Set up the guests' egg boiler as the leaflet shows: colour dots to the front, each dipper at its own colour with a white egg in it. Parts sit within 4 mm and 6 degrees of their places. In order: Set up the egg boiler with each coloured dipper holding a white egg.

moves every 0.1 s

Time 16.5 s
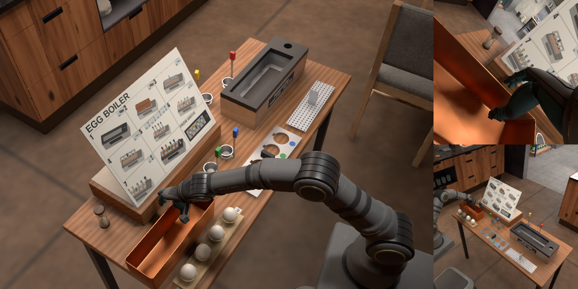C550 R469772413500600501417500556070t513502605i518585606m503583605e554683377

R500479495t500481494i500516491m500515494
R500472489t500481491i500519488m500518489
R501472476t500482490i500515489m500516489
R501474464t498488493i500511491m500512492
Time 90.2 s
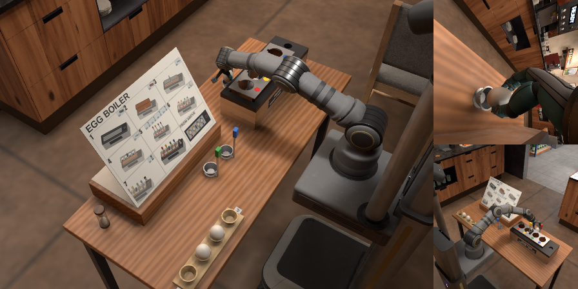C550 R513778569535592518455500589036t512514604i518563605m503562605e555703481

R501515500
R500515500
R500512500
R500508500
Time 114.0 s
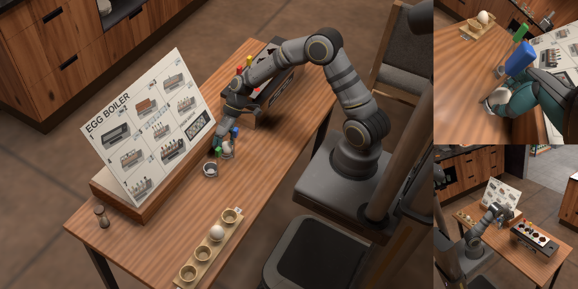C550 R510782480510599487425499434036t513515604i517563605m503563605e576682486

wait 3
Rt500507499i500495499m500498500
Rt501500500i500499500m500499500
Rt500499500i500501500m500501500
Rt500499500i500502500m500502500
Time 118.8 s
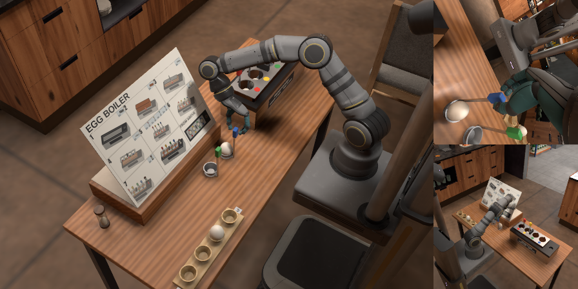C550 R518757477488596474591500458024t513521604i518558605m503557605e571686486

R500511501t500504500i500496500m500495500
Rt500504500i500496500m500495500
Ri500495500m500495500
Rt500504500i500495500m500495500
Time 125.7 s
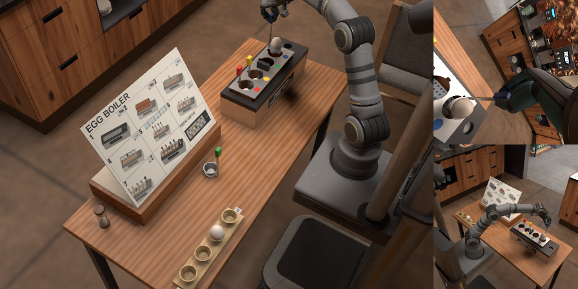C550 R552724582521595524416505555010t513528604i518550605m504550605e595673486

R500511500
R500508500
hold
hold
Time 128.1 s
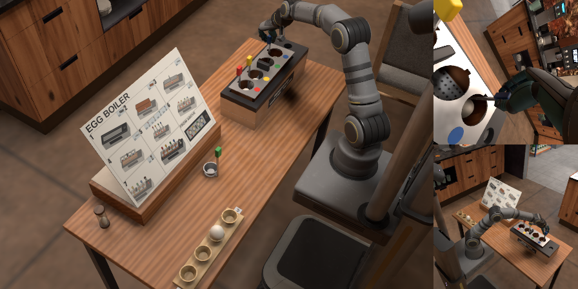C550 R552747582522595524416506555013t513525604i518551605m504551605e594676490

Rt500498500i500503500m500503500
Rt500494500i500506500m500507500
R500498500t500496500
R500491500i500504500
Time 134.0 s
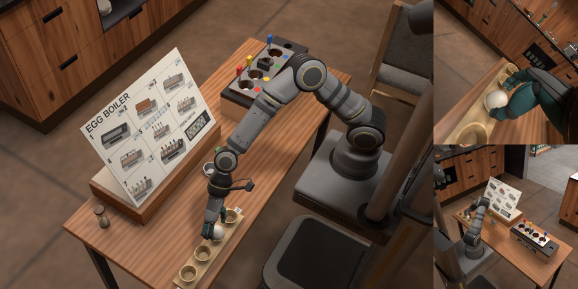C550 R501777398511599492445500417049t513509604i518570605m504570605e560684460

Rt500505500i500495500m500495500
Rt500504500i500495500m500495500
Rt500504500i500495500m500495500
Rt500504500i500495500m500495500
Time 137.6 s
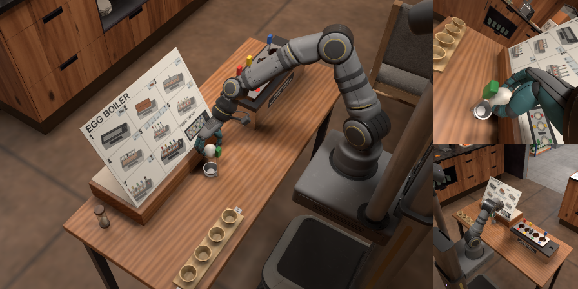C550 R497765461506599487411499455036t512515604i518562605m503563605e580673476

R501540501
R501528500
R501515500
R500506500
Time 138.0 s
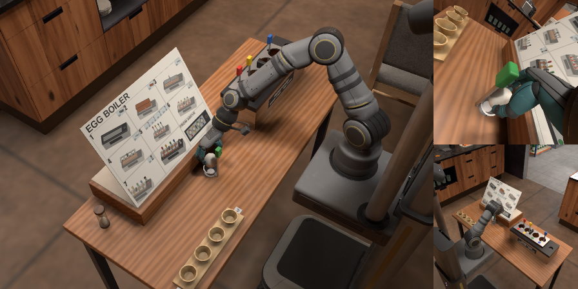C550 R497775461505599488411499455036t512515604i518562605m503563605e576678481

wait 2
R500499501
hold
R500501501
R499504500501500500500
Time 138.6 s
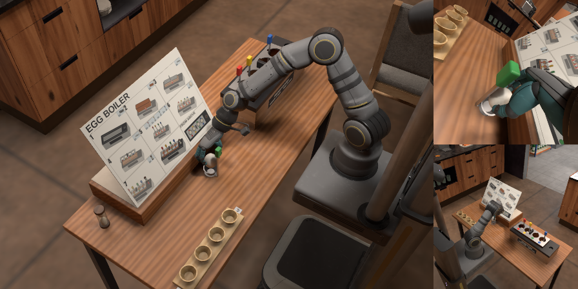C550 R497775461505599488411499455036t512515604i518562605m503563605e576678482

R499507500
R499509500
R500512500
R501514500
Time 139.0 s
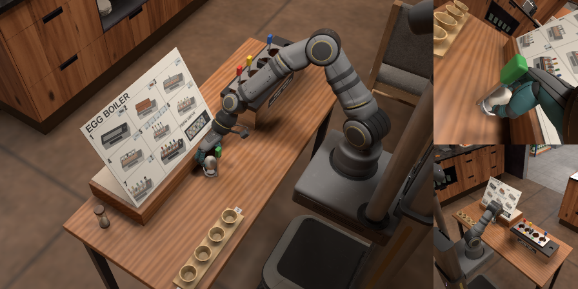C550 R496779461505599489411500455036t512515604i518562605m503563605e575680482

R501515500
R501513500
R500510500
Rt502514498
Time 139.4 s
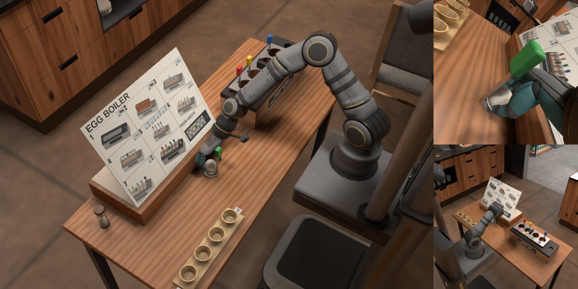C550 R496783461505599489411500455036t512515604i518562605m503563605e573683485

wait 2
Rt501511498i499494499m500496499
Rt500504500i500498500m500499500
Rt500499500i500501500m500501500
R500500501t500499500i500501500m500501500
Rt500498500i500502500m500502500
Rt500498500i500502500m500503500
Rt500494500i500506500m500506500
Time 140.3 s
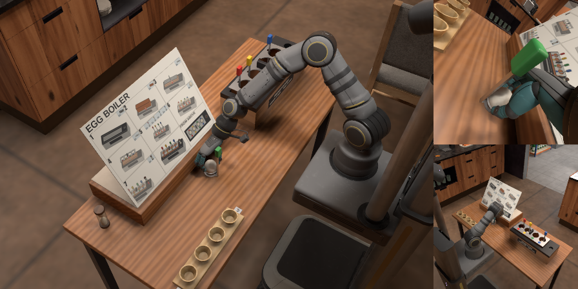C550 R496783461505599489411500455041t512512605i518565605m503566605e573683485

R500498501t500493500i500508500m500507500
R500492500
R500482500t501497500
R501467500500499500500
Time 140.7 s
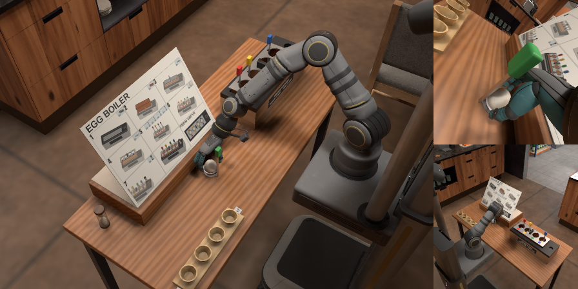C550 R496781461505599489411500455055t512505605i518573605m503572605e574682484

R501455500501496501500t501504500i500497500m500497500
R501451500502486502500t500509500i500491500m500491500
R501453500504476503500t500512500i500488500m500488500
R501463500505468504500t500501500i500499500m500499500
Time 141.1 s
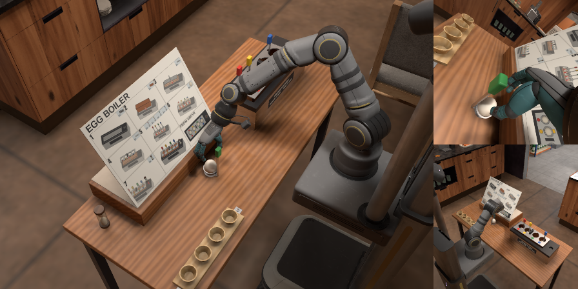C550 R497766461505600492417499444040t513512605i518565605m503565605e579675479

R501472500505465505500t500506499i500497499m500499499
R502479500505464505500t500502500i500496500m500496500
R502482500504464506500t500504500i500495500m500495500
R502482500504464506500t500503500m500496500
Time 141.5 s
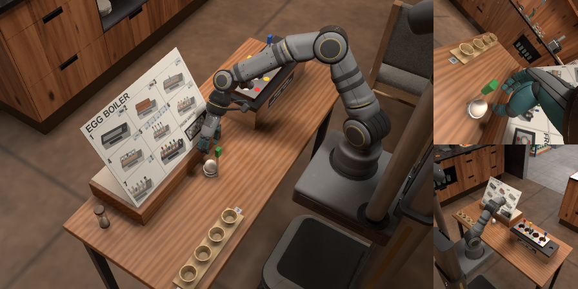C550 R497758461501600499446500416032t513516604i518561605m503561605e578676480

R502482500503464507500t500505500i500498500m500499500
R503483500502464507500t500501500i500499500m500499500
R503483500501464507500t500503500i500498500m500499500
R503483500500464507500t500499500i499500500
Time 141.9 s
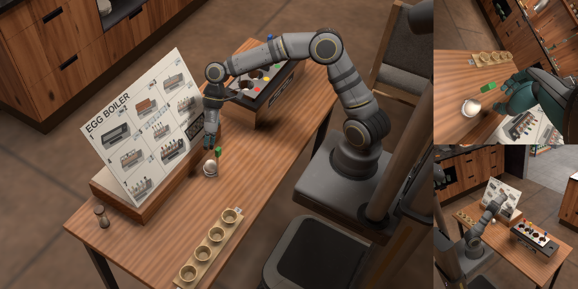C550 R497752461492600501485500401028t513519604i518559605m503560605e576679482

R504483500500464507500i500501500
R504483499499464508500t500499500i500501500
R505484499498464507500
R507486498497464507500
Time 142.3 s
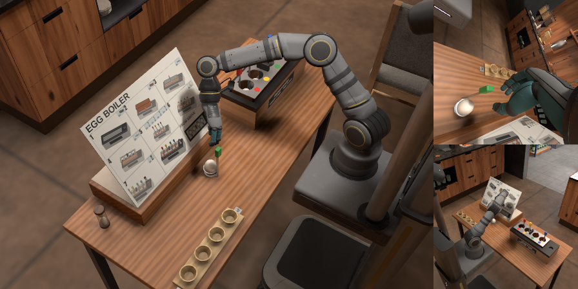C550 R498746460484599495526500404028t513519604i518560605m503559605e572683484

R510489497497464506500
R511495496497465506500
R512501495496467506500
R509506496496471505500
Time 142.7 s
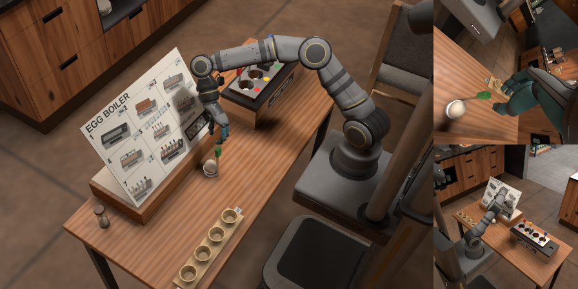C550 R502744458481597484563500422028t513519604i518560605m503559605e569686484

R507509498496476504500
R504512499498483502500
R503513499499490501500
R501510500
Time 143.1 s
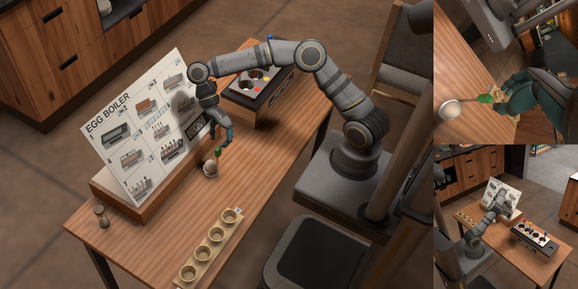C550 R503748457482596477579500439028t513519604i518560605m503559605e566689484

hold
hold
hold
hold
R500506500
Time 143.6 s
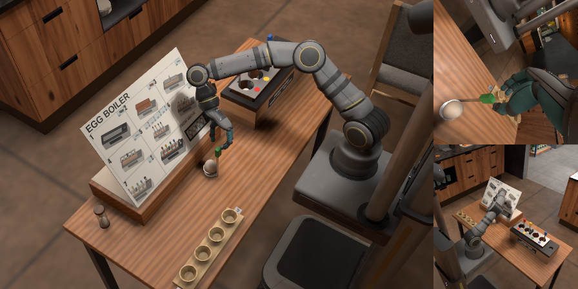C550 R503749457482596477580500439028t513519604i518560605m503559605e566690484

R500513499
R500522499
R501526500t500503500i500498500m500498500
R501525501t500505500i500496500m500495500
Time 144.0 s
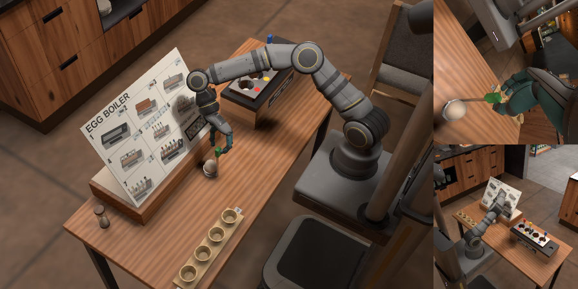C550 R503755457482596477580500439028t513519604i518559605m503559605e565692485

R501519501t500505500i500496500
R500511501t500505500i500495500m500495500
Rt500504500i500495500m500495500
Rt500504500i500495500m500495500
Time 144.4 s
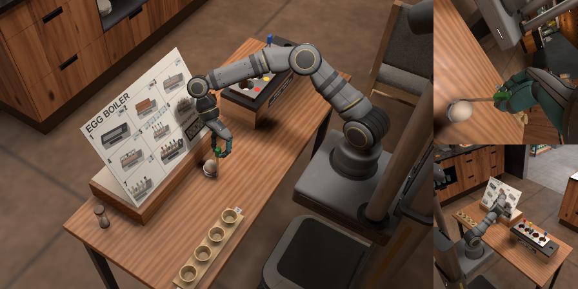C550 R503760457482596477580500439016t513525604i518554605m503553605e564693486

Rt500504500i500495500m500495500
Rt500504500i500495500m501500500
Rt500501500i500499500m500499500
Rt500506498i500497499m500498499
Rt501511496i500494497m500495498
Rt501514495i499492497m500495498
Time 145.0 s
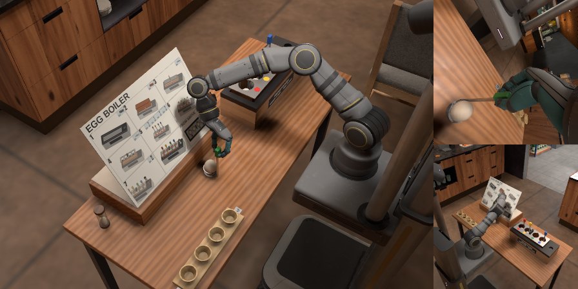C550 R503760457482596477579500439010t513528604i518550605m503551605e564693486

hold
Ri499492497m500494498
Ri500491497
R501495500
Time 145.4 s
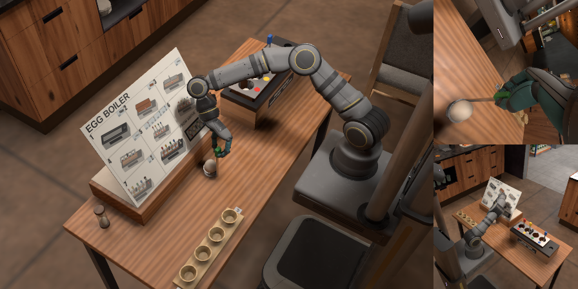C550 R503760457482596477579500439009t513528604i517550605m503550605e564693486

R501486500
R501472501
R501457504499502500500
R503444508500508500500
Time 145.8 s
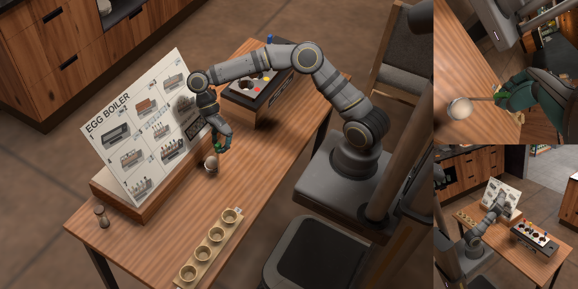C550 R503753457482596477579500439009t514528604i518550605m503549605e566691485

R505436514500517500500
R508436519500526500500e533466496
R510442525500533500500
R512452531500536500500
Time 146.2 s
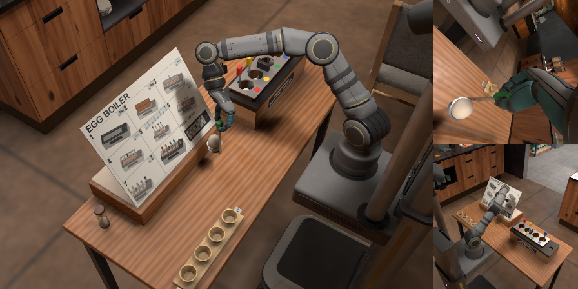C550 R505732463476596482562500421009t514528604i518550605m503549605e575680484

R514460537500538500500
R516469542500538500500
R517476546500538500500
R517481548500538499500
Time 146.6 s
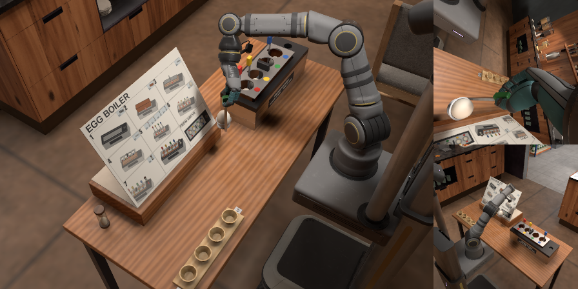C550 R510721476471595494522501402009t514528604i518550605m503549605e589671480

R517485550500538499500
R517487550500538499500
R517488551501538500500
R517487551501538500500
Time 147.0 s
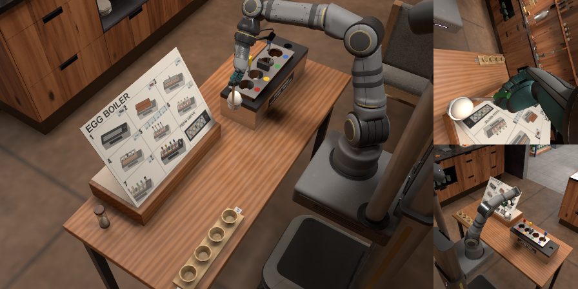C550 R516716493472596507478501402009t514528604i518550605m503549605e598666475

R517487551501538499500
R517488551501539499500
R517488551501539499500
R516488551501539500500
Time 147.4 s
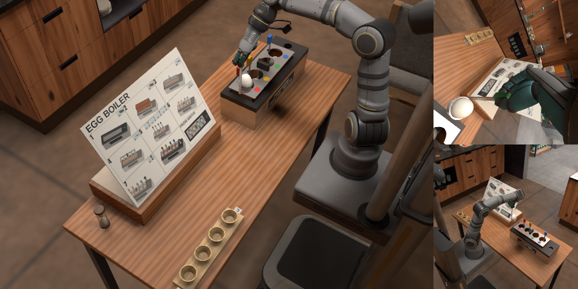C550 R522712510479596519438502422009t514528604i518550605m503549605e602664469

R516487551501538500500
R516487552501538499500t499513496
R516487552501538499500
R516487552501538499500
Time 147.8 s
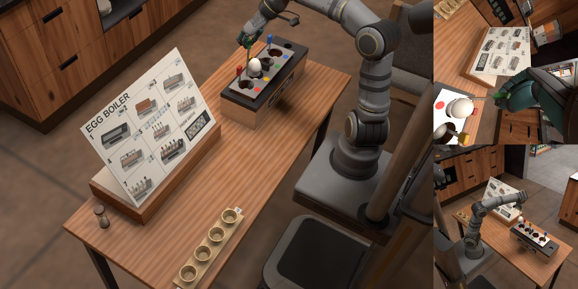C550 R528708527490596527410503456010t513527604i518549605m503549605e603663468

R515488552501538499500
R515488552501539499500
R515489552501539499500
R515493553501539499500
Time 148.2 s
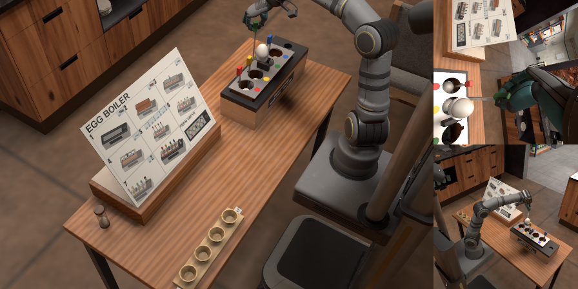C550 R534704544504596528400504499010t513527605i518549605m503549605e603664470

R516499553501538499500
R515510551501537500500
R514524547501535499500
R510537538501529499500
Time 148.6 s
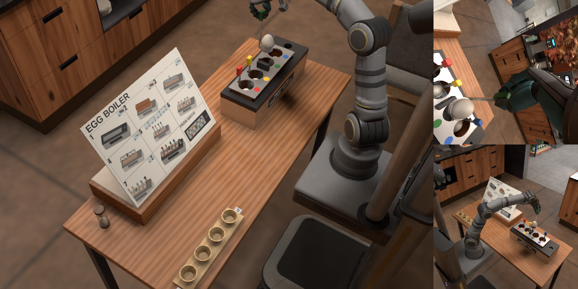C550 R541707561516596524409504541010t513527605i518549605m503549605e600666476

R507544526500519499500
R504542514
R502534506
R500523502
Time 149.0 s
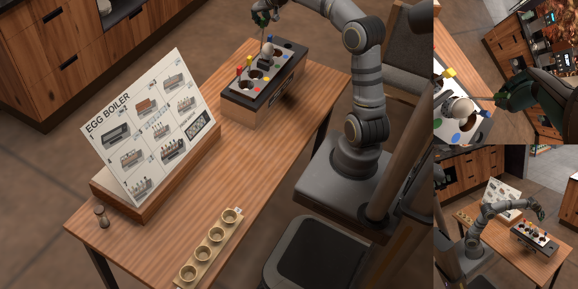C550 R543720568520596521417505555010t513527605i518549605m503549605e598668480

R499512500501500500500
hold
hold
hold
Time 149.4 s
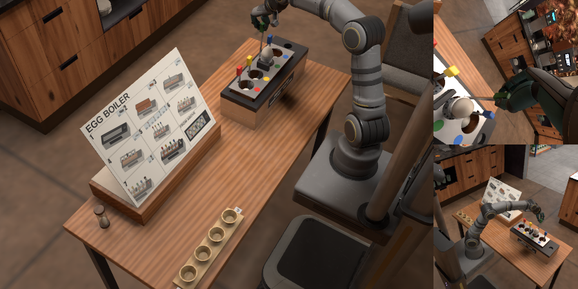C550 R543723568520596522417505556010t513527605i518549605m503549605e598668480

hold
hold
hold
hold
R500500499
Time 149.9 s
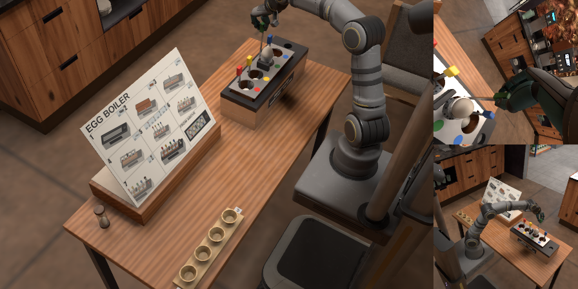C550 R543723568520596522417505556010t513527605i518549605m503549605e598668480

hold
hold
hold
R499500501499500499500
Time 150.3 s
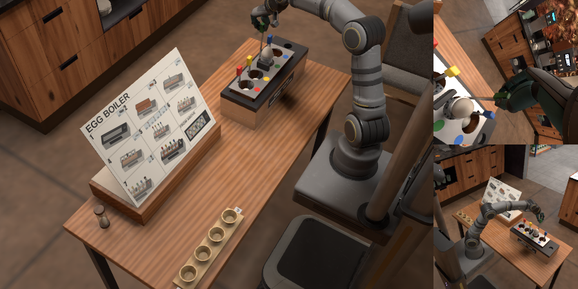C550 R543723568520596522417505556010t513527605i518549605m503549605e598668480

R499501501499500498500
R499504500
R499506500500499498500
R499508500
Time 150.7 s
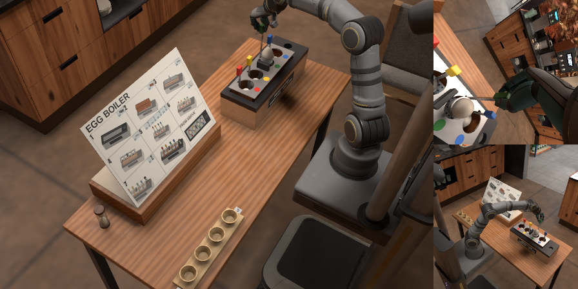C550 R542725568522595521417507555010t513527605i518549605m503549605e598669480

R499508500
R500506500
hold
hold
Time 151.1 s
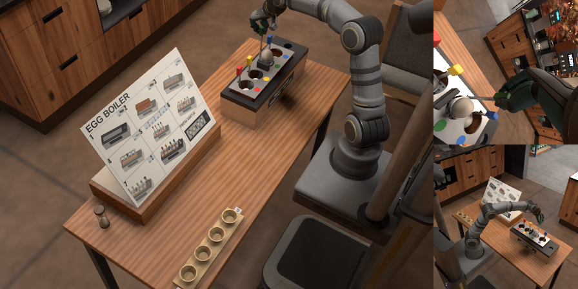C550 R542727568522595522417507555010t513527605i518549605m503549605e597669481

hold
R500507501500501499500
R501516501
R501529501501501499500
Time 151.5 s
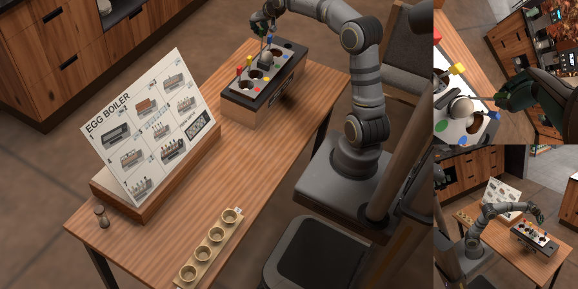C550 R542730568523595521417507556010t513527605i518549605m503549605e597669481

R501536501501501499500
R500539500
R500538500
R500531500
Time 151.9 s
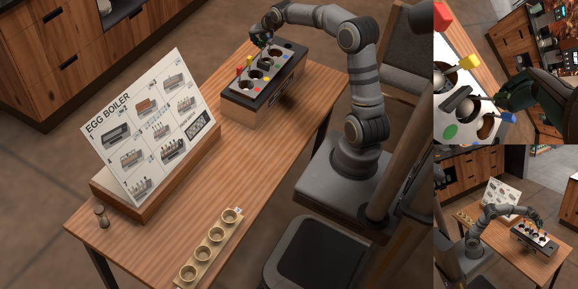C550 R543743568524595522418508556010t513527605i518549605m503549605e596671483

R500522500
R500512500
hold
hold
Rt501514495i499493498
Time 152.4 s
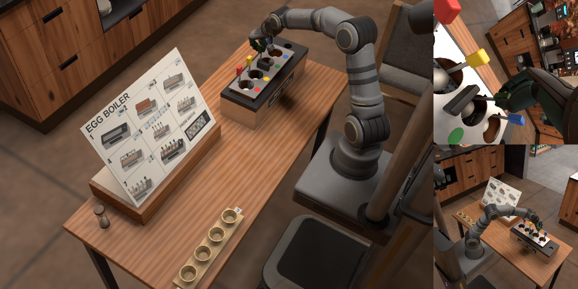C550 R543747568523595522418507556010t513527605i518549605m503549605e595672484

hold
hold
R500500500
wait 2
R500500501
R500500500
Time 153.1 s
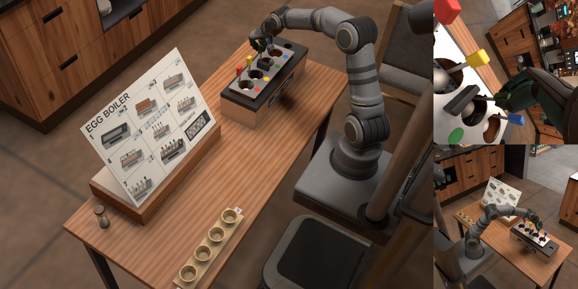C550 R543747568524595522418507556009t513527604i517549605m503549605e595672484

hold
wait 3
R500501501t500507498i500496499m501498499
R500502501t500499500i500499500m500499500
Ri500501500m500501500
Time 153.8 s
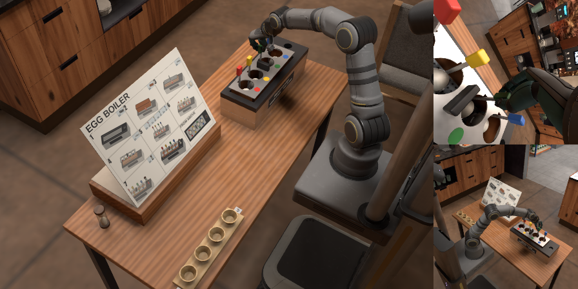C550 R543747568524595522418507556011t513526604i517550606m503549605e595672484

Rt500499500i500502500m500502500
Rt500499500i500503500m500503500
R500500500t500498500i500503500m500503500
Rt500493500i500507500m500508500
